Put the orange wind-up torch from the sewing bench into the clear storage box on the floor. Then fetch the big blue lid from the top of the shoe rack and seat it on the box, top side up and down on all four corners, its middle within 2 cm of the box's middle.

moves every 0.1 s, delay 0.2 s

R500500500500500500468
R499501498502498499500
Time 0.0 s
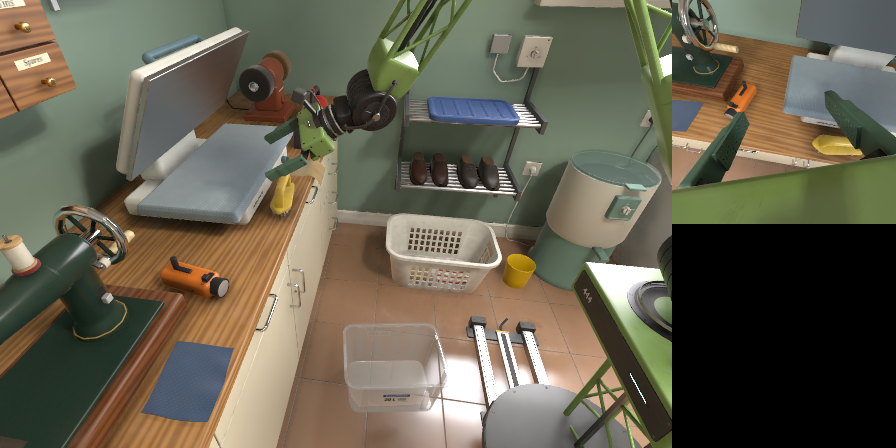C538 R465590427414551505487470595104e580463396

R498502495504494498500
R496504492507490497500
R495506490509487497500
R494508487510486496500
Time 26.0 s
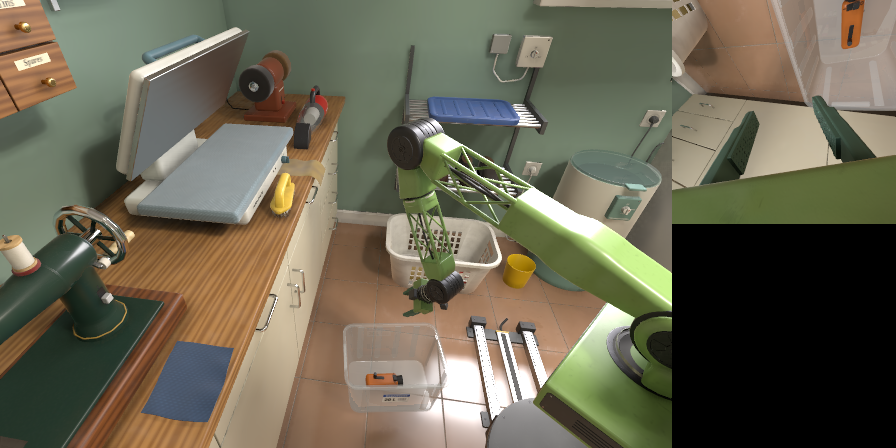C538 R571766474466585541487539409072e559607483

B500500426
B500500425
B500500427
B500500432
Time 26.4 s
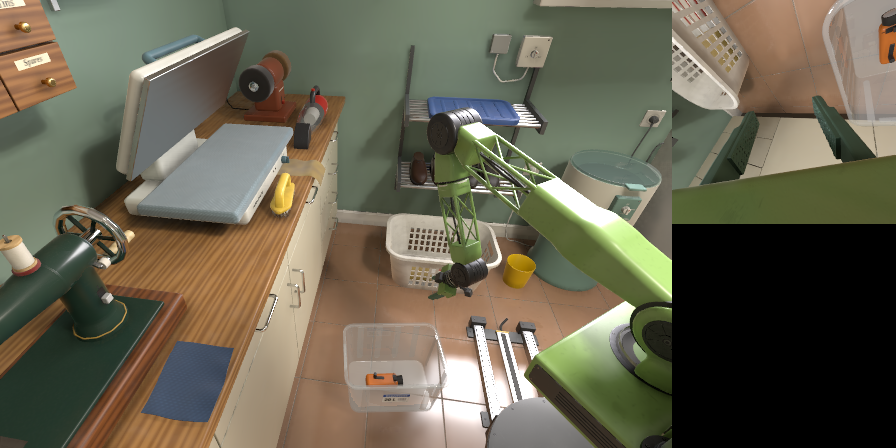C538 R602766494476585547468539414072e592607505

B500500438
B500500447
B500500458
B500500470
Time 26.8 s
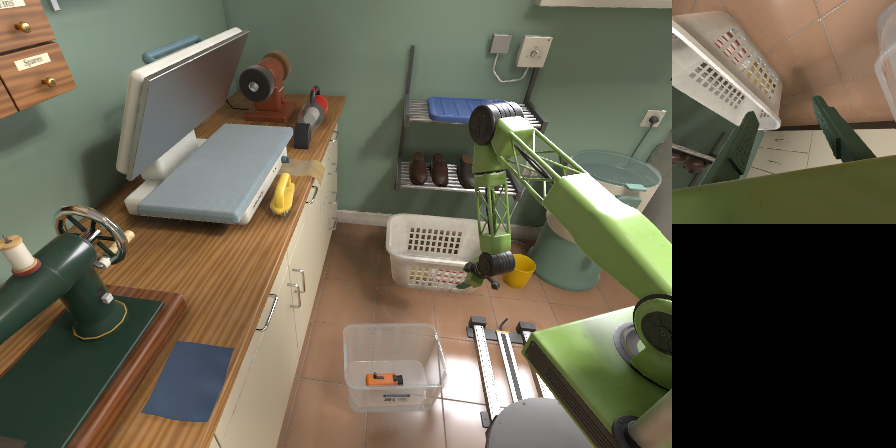C538 R635766506486585551451539422072e628607519

B500500482
hold
hold
hold
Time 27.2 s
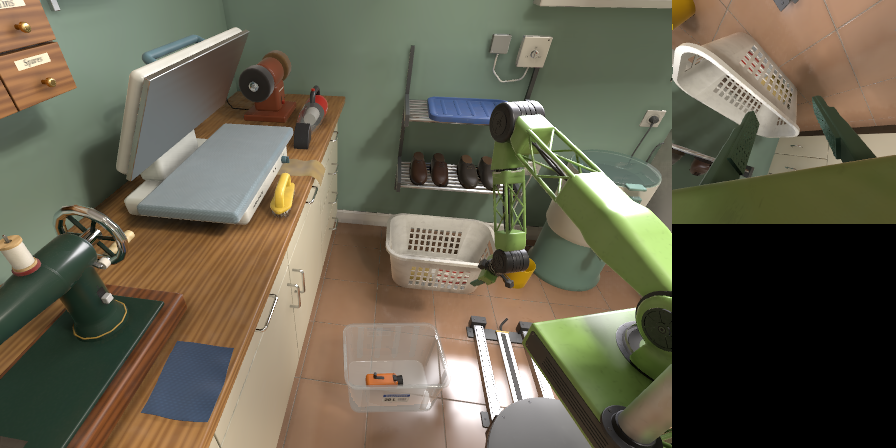C538 R648766509490585552445539426072e646607523

hold
R501491509503500498468
R502480519507500496500
R503470529511501494500
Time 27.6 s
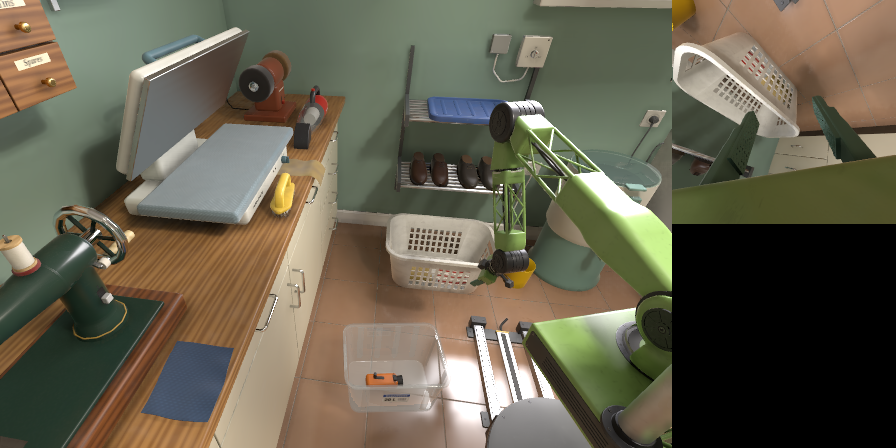C538 R648765509490584553445540426072e646607523

R504464536514501493500
R504459539516500492500
R505458540516501491500
R504458540516501491500
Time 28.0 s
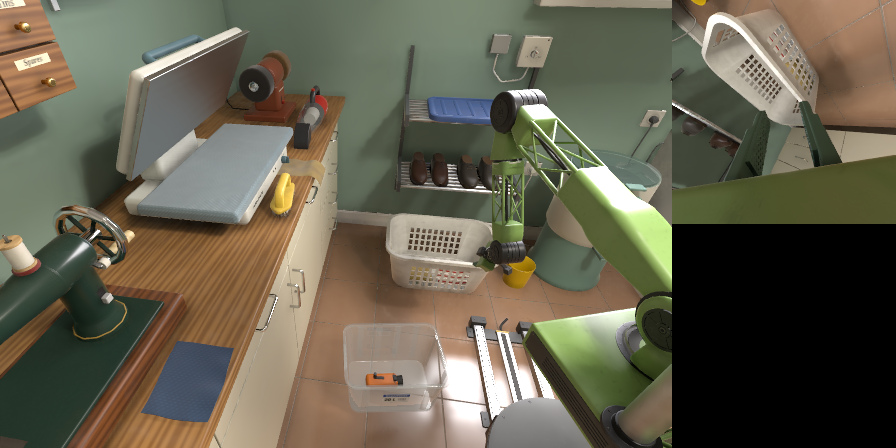C538 R649751523498574567449557435040e643598520

R504457539516501491500
R505456539517501491500
R504456539517501491500
R504457539516501491500
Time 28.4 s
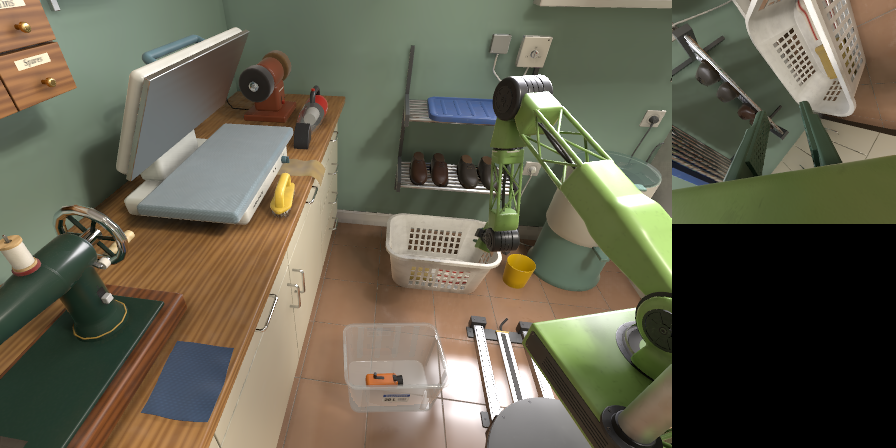C538 R651733540507556582458576451040e641586516

R503456539516500491500
R503456538517500492500
R503456537517501492500
R503456537516501491500
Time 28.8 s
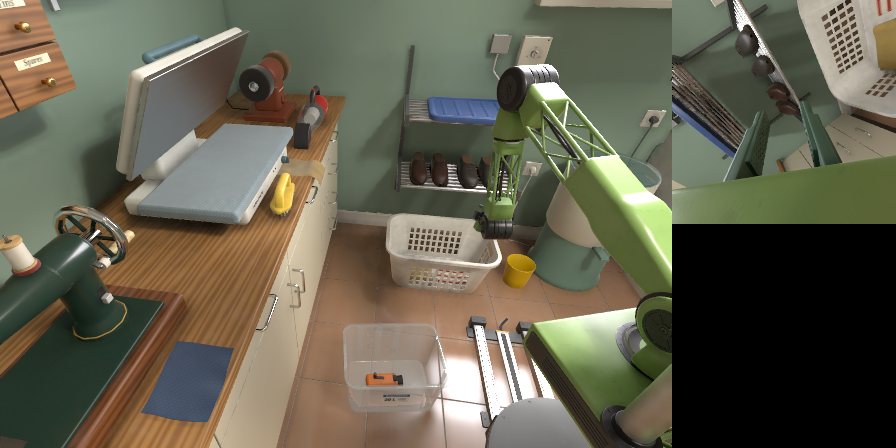C538 R653713557514534593469591472040e641578513

R503456537516501491500
R504456537517501492500
R503456536517500492500
R503456536516500491500
